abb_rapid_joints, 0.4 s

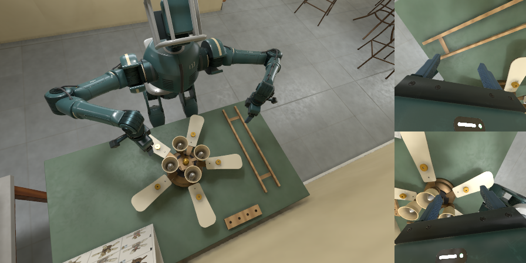R joints 125 57 -102 108 -67 101 115, 404 -264 280, 1 0 -100, -90 -44 -1, 88. L joints 99 70 -84 119 100 -102 -75, 376 305 196, 0 0 -100, 83 -56 0, 88. Torso joints 323. Base. Camera 715 -228 1024, -36 25 -90, 37 92 11
T_ROB_R: MoveAbsJ [125.5,57.4,-102.3,107.7,-66.8,100.7,114.7], vmax, fine, tool0;
T_ROB_R: g_MoveTo 87.8;
T_ROB_L: MoveAbsJ [99.3,70.4,-83.7,118.6,100.3,-101.7,-75.0], vmax, fine, tool0;
T_ROB_L: g_MoveTo 87.8;
Set_torso [323.1];
Set_base [0.0,0.0,0.0];

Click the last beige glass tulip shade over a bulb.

Stop;
